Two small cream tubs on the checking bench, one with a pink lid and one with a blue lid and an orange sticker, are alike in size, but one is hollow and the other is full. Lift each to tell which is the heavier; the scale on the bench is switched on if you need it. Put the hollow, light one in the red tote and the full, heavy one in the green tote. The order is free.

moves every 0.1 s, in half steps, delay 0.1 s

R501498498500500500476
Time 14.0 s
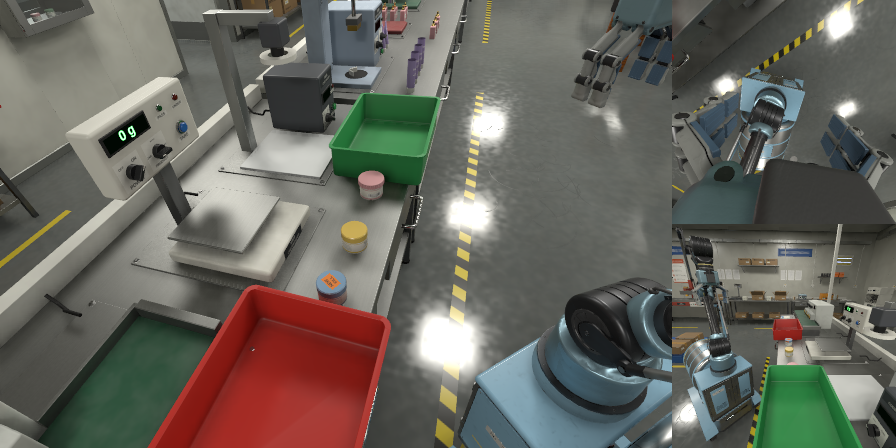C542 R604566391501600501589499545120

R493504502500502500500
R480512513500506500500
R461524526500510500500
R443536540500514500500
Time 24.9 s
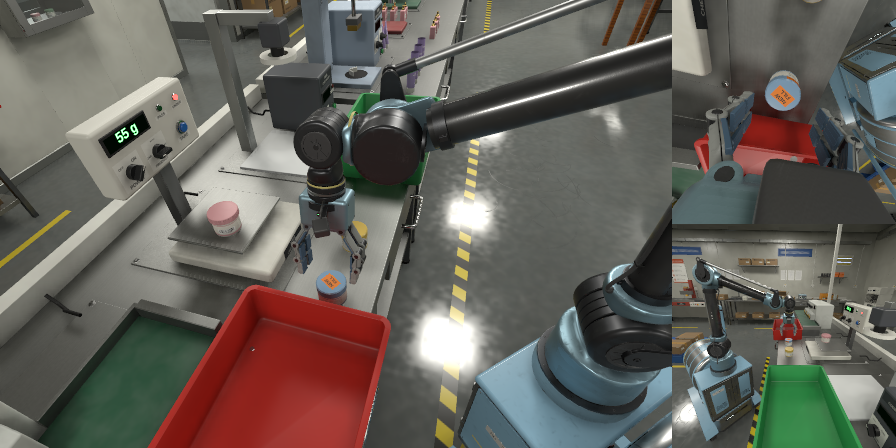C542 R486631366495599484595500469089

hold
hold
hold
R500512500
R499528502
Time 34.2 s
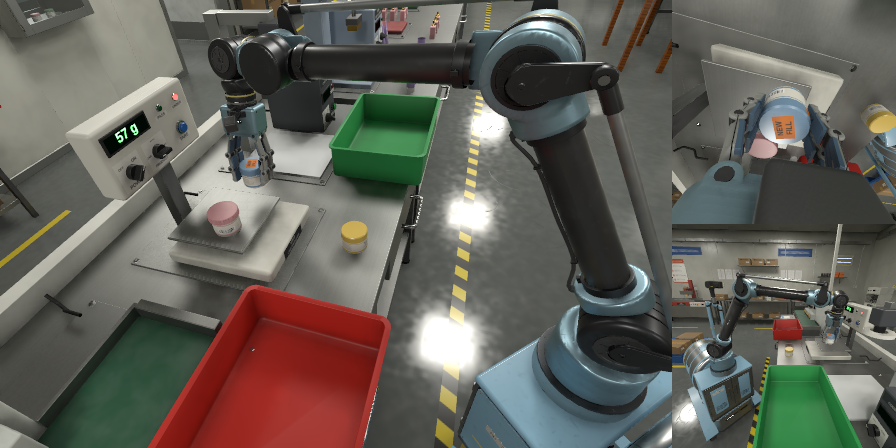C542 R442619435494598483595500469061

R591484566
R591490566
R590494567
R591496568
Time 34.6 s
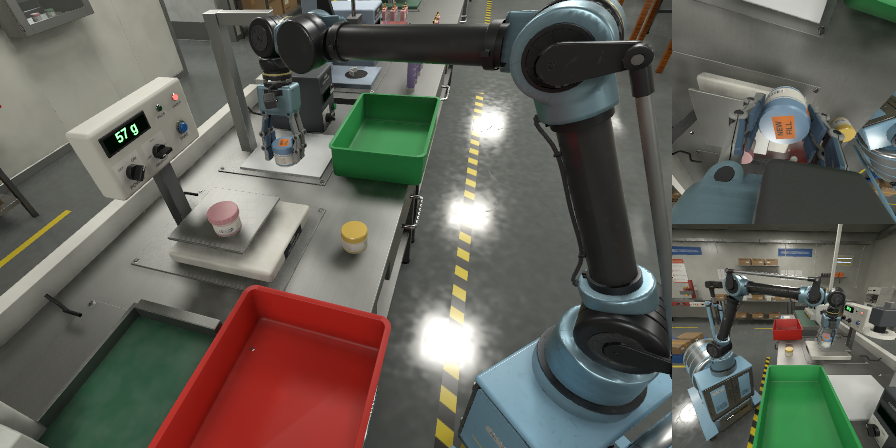C542 R459616447494598483595500469061

R590500567
R591502566
R591504566
R591506566
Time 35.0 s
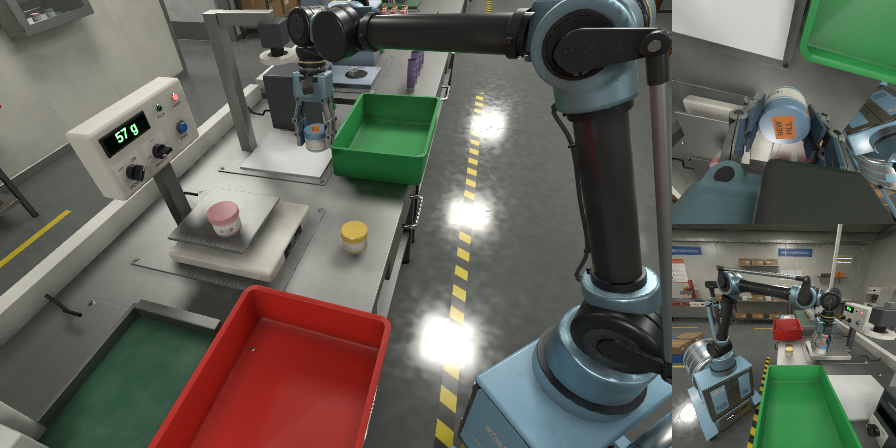C542 R480616463494598483595500469061

R591510566
R591512566
R588518566
R586526565
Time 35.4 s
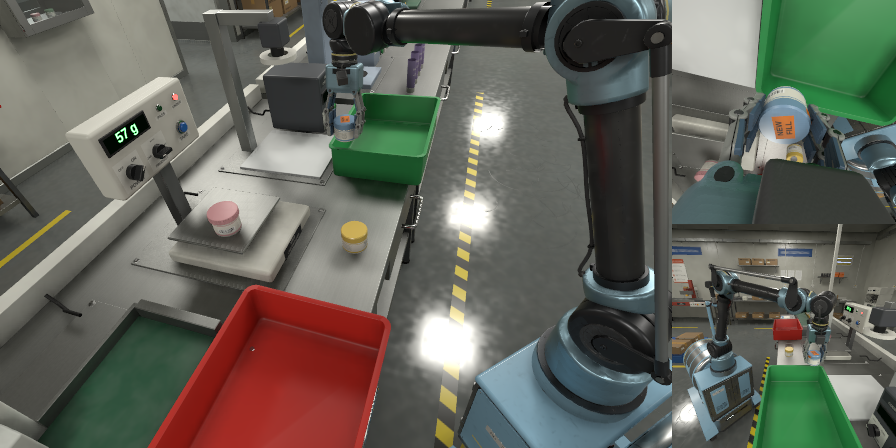C542 R496618476494598483595500469061

R583536562
R581546558
R572560551
R559574544
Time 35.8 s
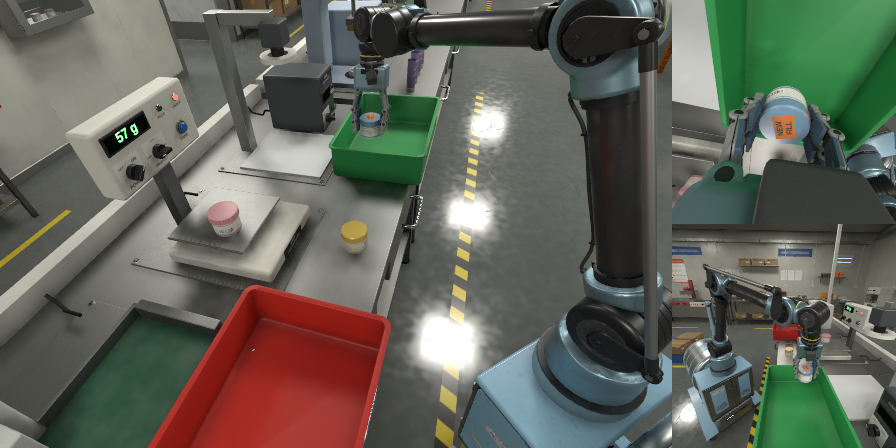C542 R516627491494598483595500469061

R542578531
R524572518
R511558506
R503542500
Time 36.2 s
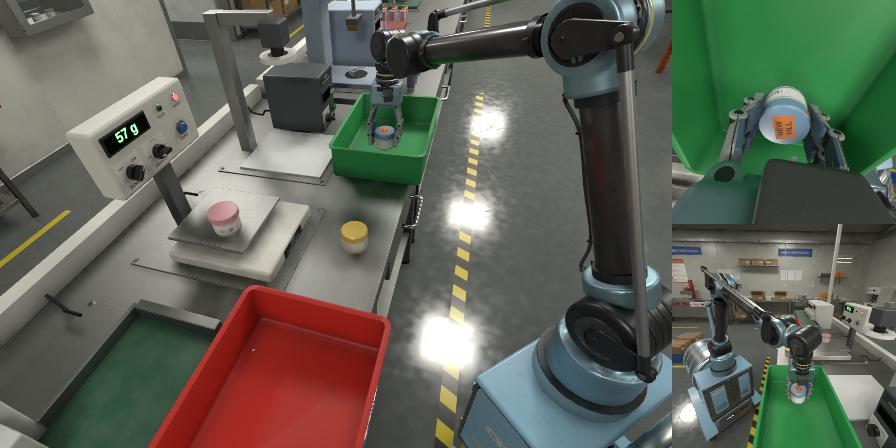C542 R526643499494598483595500469061

R501524498
R500512500
R501504498502500501526
hold
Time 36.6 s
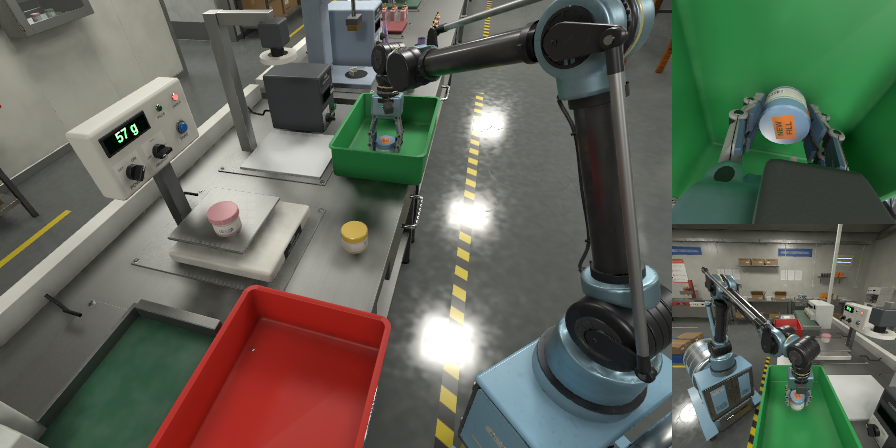C542 R526649499495598483595500469061

R500500497
hold
hold
hold
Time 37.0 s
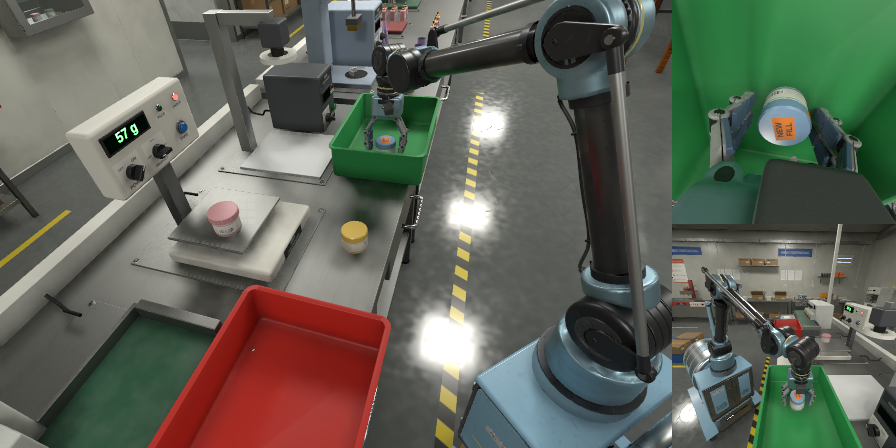C542 R526650499494599484595500469087

R501478498
R498456496500500500509
R488430489
R477414478501500498500
R458412459
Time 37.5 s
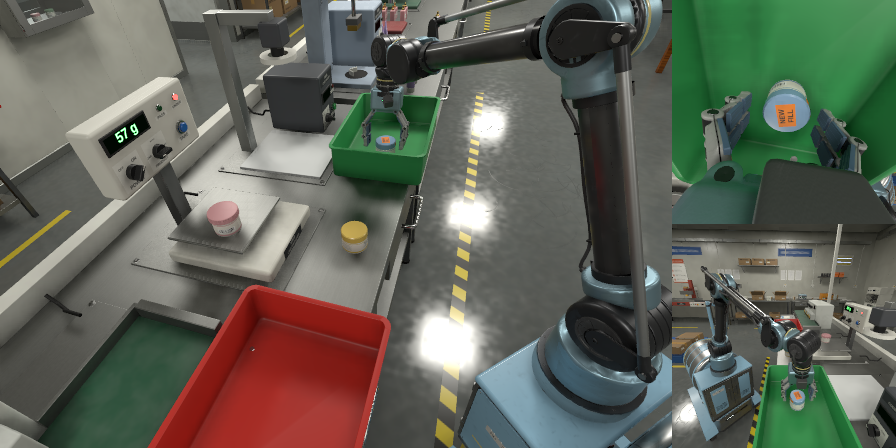C542 R525642498494598484595500469096

R442424444503500500500
R428442433506500499500
R422454427
R419468424503500500500
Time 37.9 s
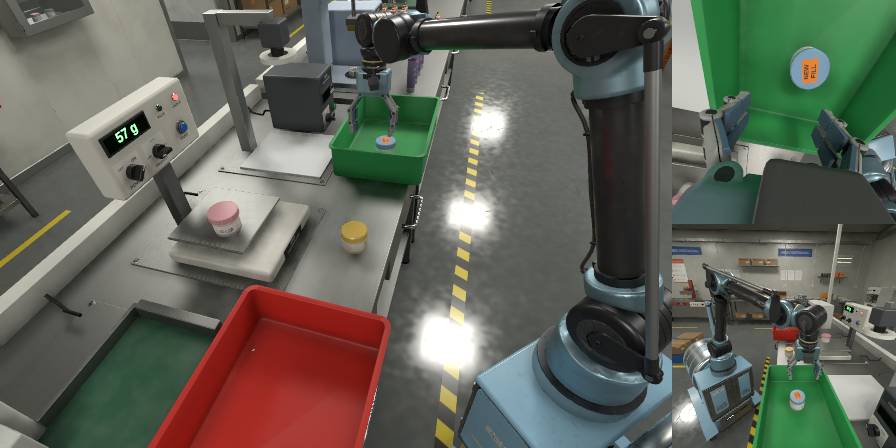C542 R514627488496599486595500469096

R418478423503500500500
R415486424504500501500
R416488422504500501500
R416488422503500500500
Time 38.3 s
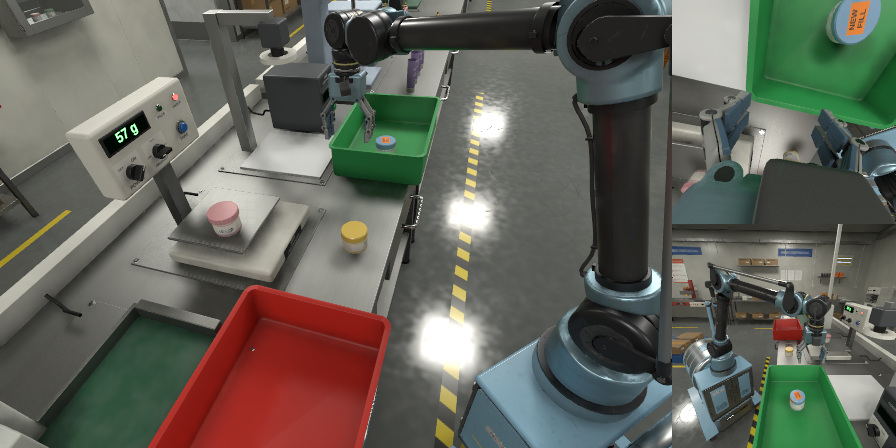C542 R496622472497599489595500469096

R414486421503500500500
R414488421503500500500
R416488422503500500500
R416488422503500500500
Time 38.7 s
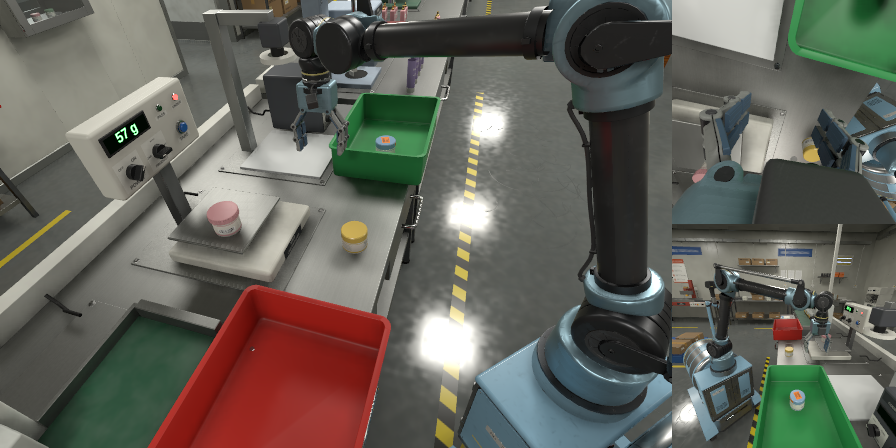C542 R479620456498600492595500469096

R416488422503500500500
R416488422504500501500
R415490424504500501500
R416488422503500500500
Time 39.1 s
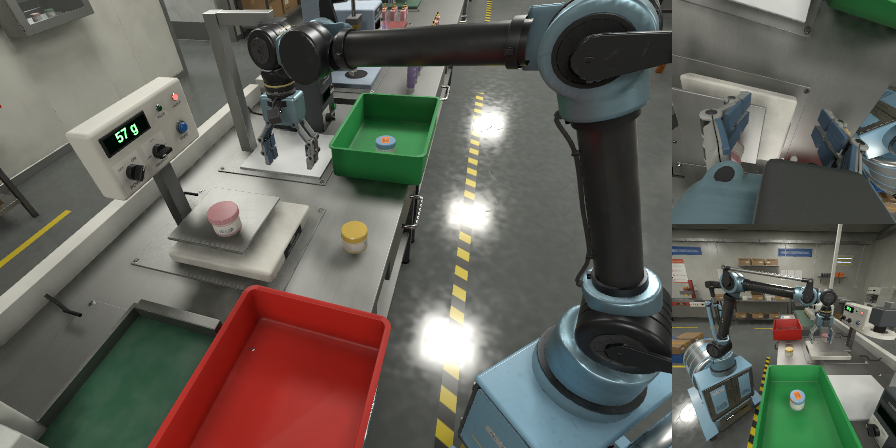C542 R461618440499600495595500469096

R416488422503500500500
R416488422503498500500
R416488422503498500500
R418490426503500500500
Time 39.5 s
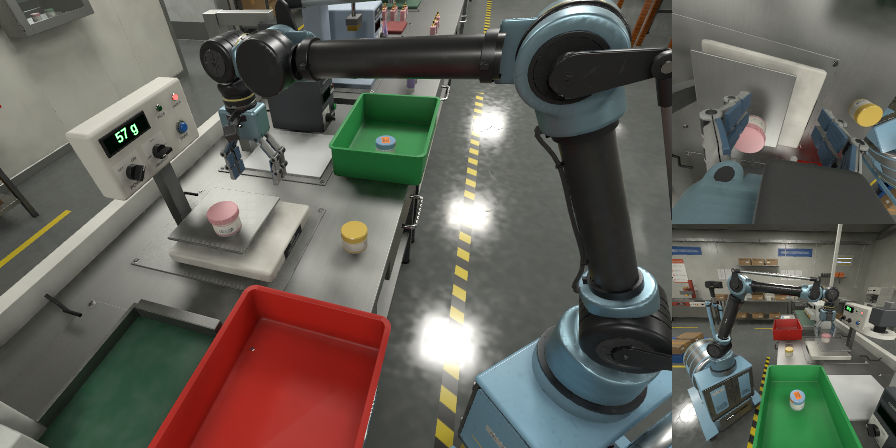C542 R446616425499600497595500469096

R426490432
R442492447502500501500
R460494463502500501500
R482494481
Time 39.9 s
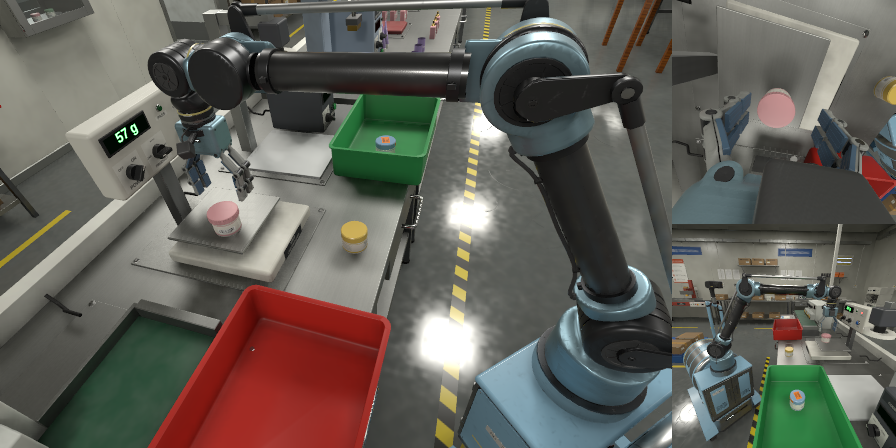C542 R428614410500600500595499469096

hold
hold
R502498497
hold
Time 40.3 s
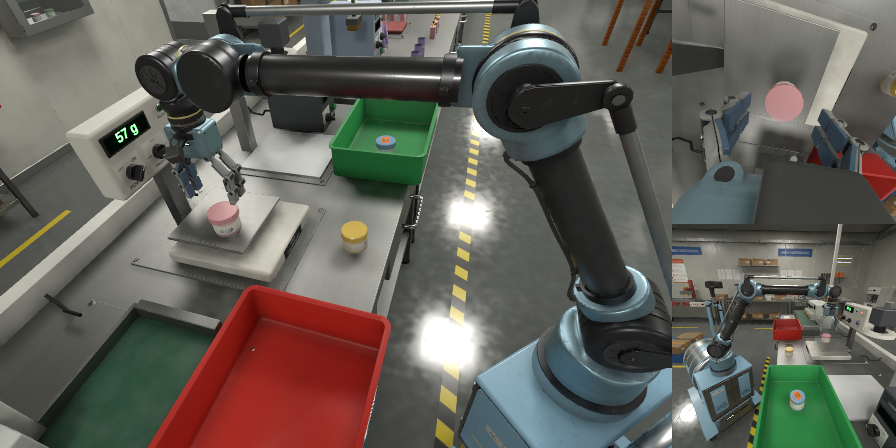C542 R425613408500600500595500469096

hold
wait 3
R501510498
R501524498
R501540498
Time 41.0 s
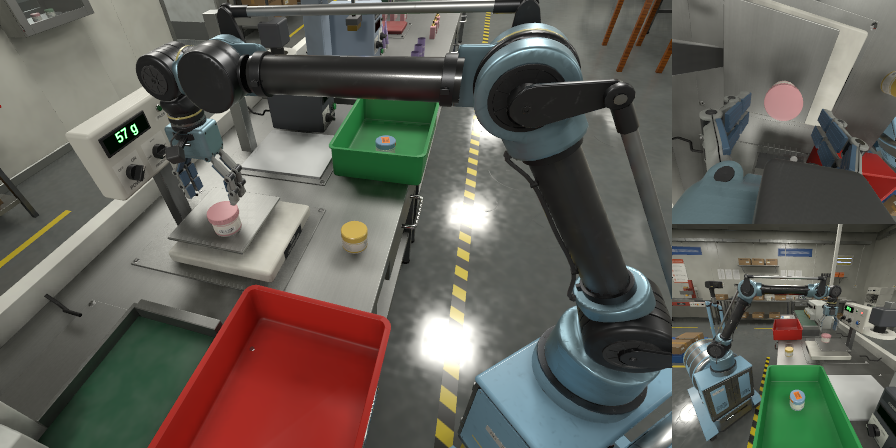C542 R426614407500600500595500469096

R501550498
R501550498
R501542498
R502530497
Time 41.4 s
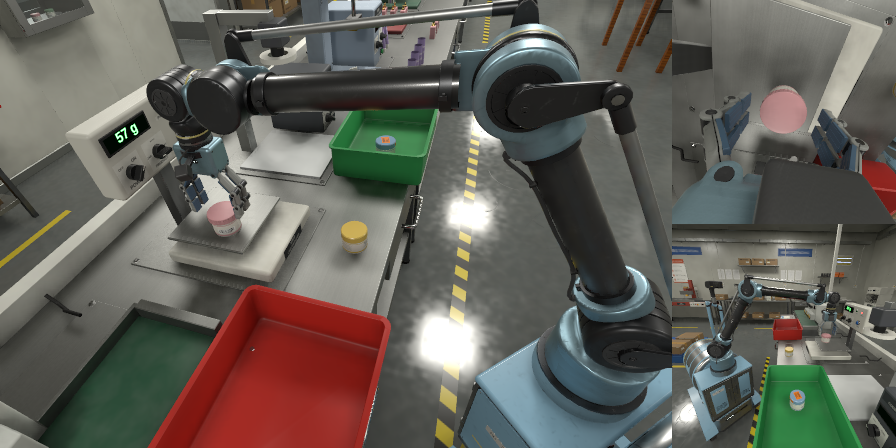C542 R426624408500600500595500469096

R500522497
hold
R501502498
hold
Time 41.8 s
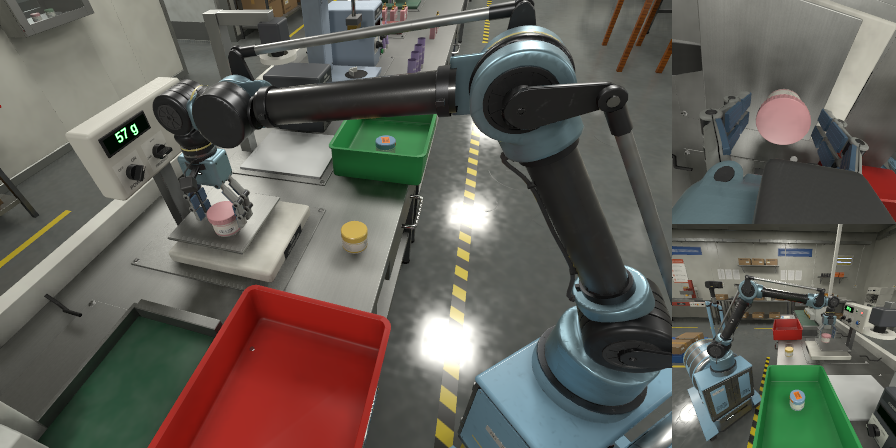C542 R425630407500600500595500469096

R501498498500500500467
hold
hold
hold
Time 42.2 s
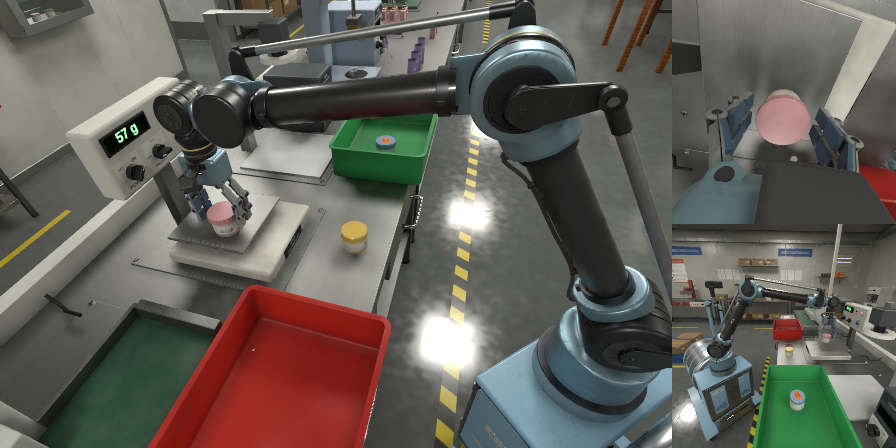C542 R426630407500600500595500469080

hold
hold
R501498498500500500495
hold
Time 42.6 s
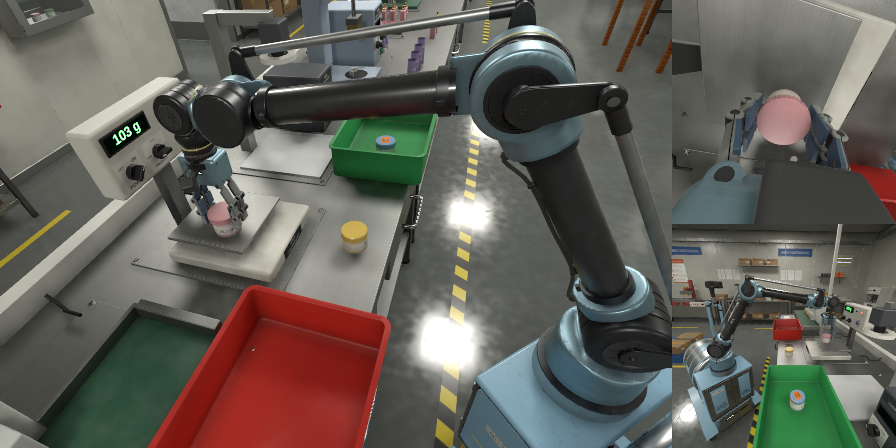C542 R426630407500600500595500469066

hold
hold
hold
R502478494
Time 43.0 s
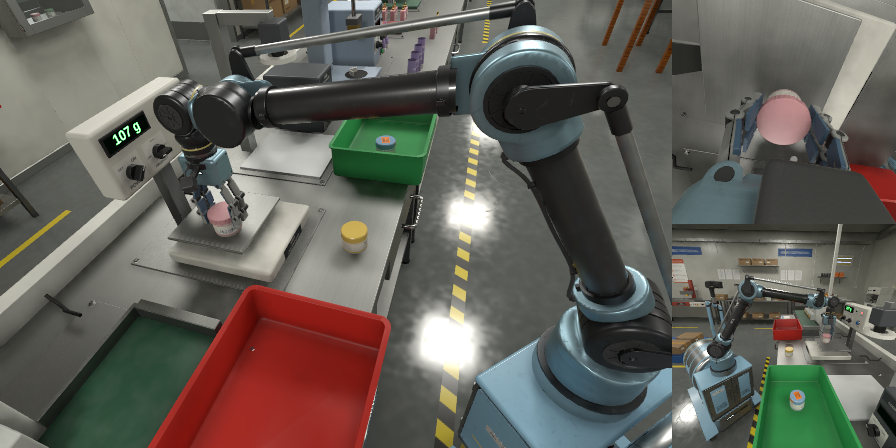C542 R426630407500600500595500469066

R505460486
R517448460
R529448432
R541456408
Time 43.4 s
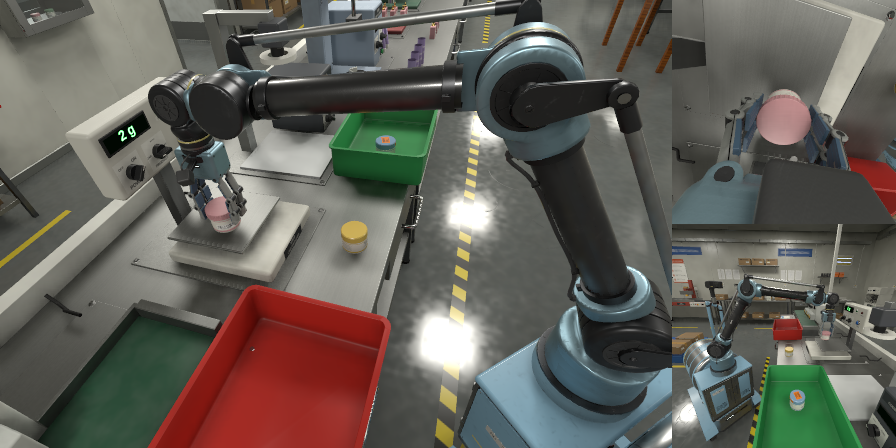C542 R426625406500600500595500469066

R545470396
R549480392
R549486392
R549490392
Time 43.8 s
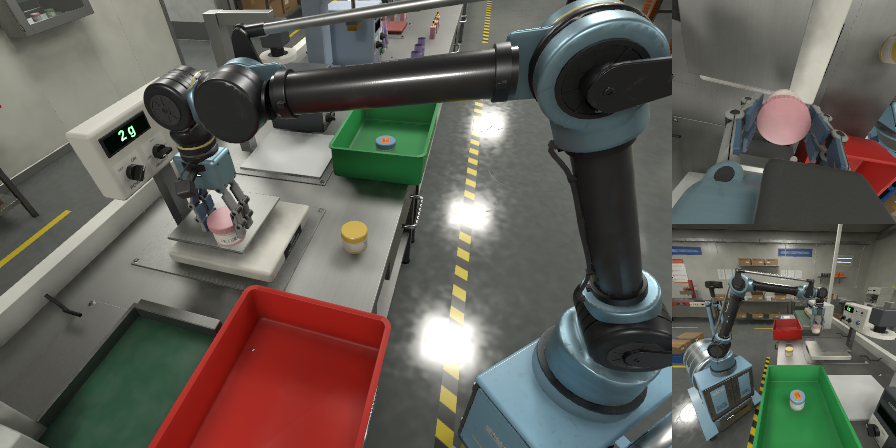C542 R435617387500600500595500469066

R547494390
R547496390
R549498392
R549502392
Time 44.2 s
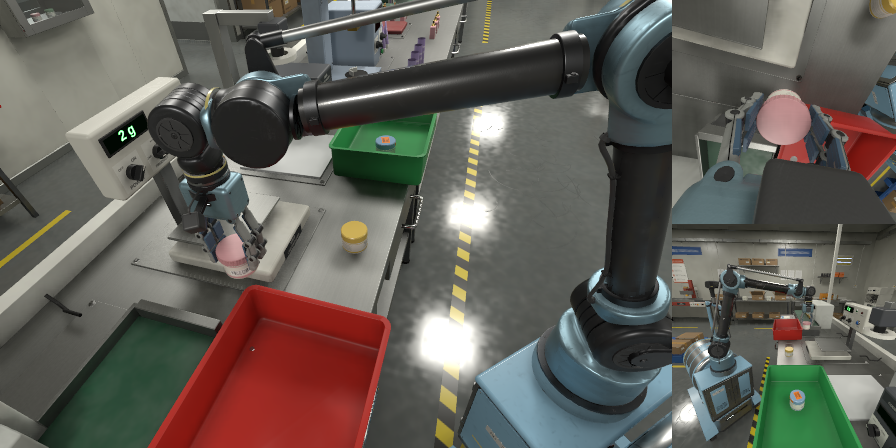C542 R446616362499600500595501469066

R549506392
R547512390
R546520392
R545534396
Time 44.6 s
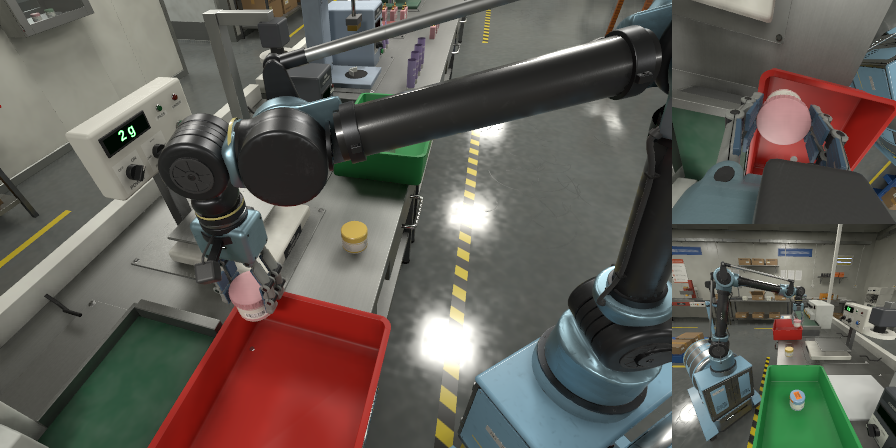C542 R456617340499600500595501469066

R542550404
R537568418
R528580436
R517582460
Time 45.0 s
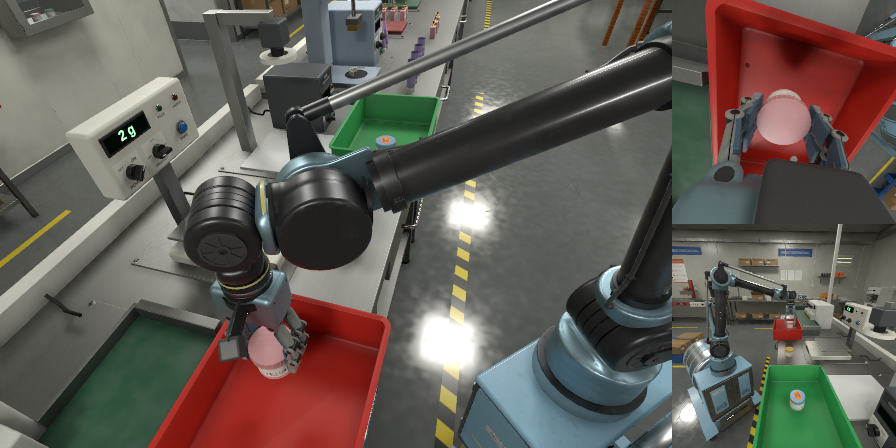C542 R464625322499600500595501469066

R508574479
R504556491501500498500
R501538496
R500520500
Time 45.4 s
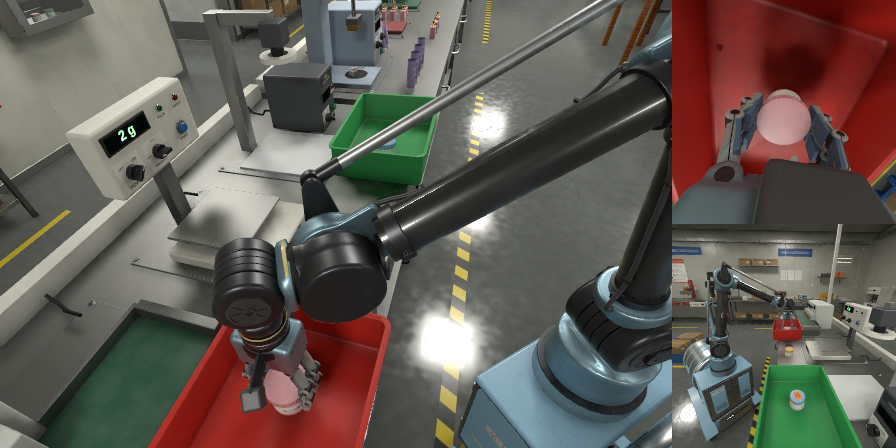C542 R468643315500600500595500469066

R500510500500500500528
hold
hold
R501498498
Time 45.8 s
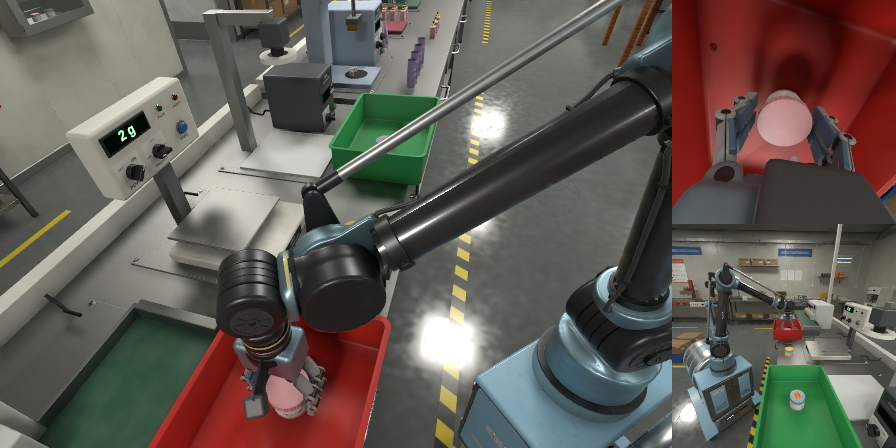C542 R468646315500600500595500469090

hold
hold
R501486498
R501468498
R501446498
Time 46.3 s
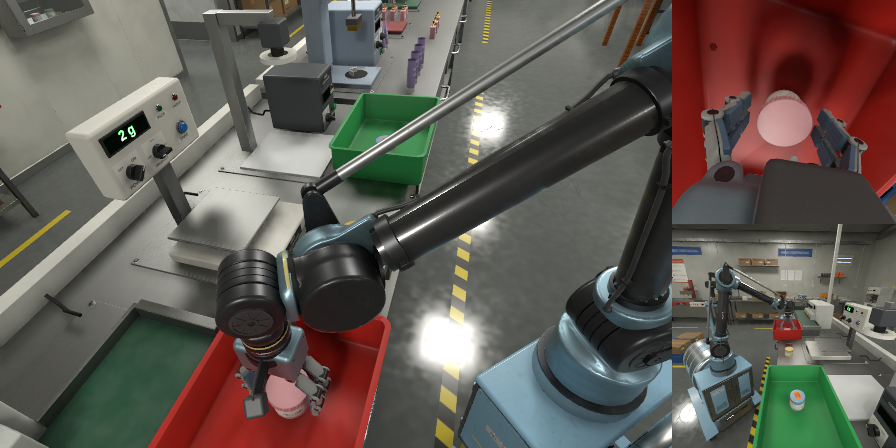C542 R468645315500600500595500469094

R500430497
R500416497
R500410497500500500526
R501412498
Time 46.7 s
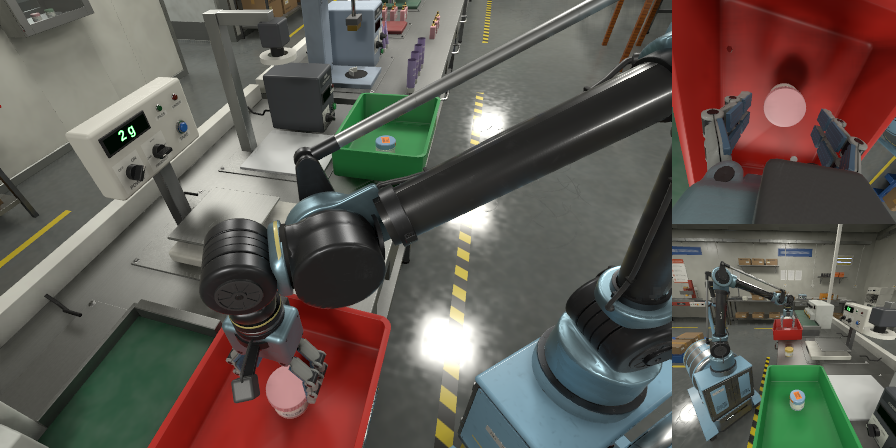C542 R467632315500600500595500469094

R500420497
R501438498
R502458497
R500480497
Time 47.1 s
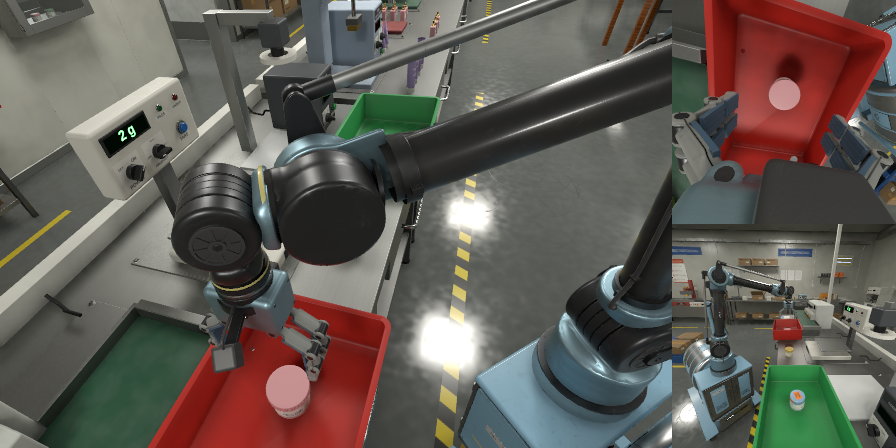C542 R468615315500600500595500469120

R500492497
hold
hold
hold
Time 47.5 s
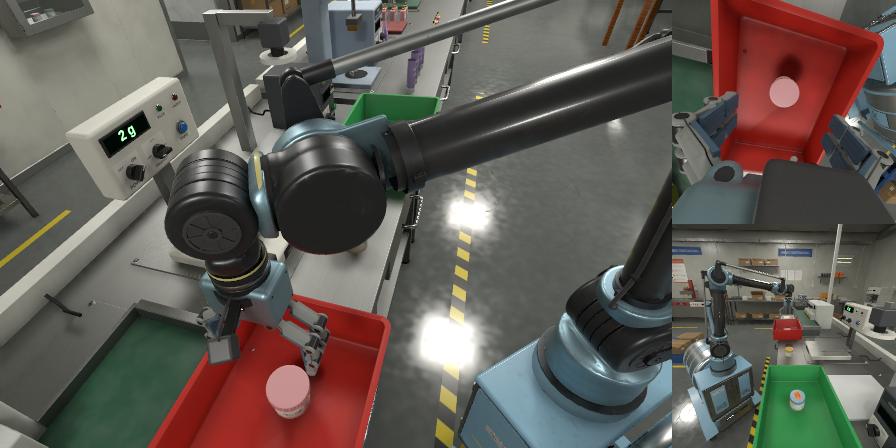C542 R468613315500600500595500469120

hold
hold
hold
hold
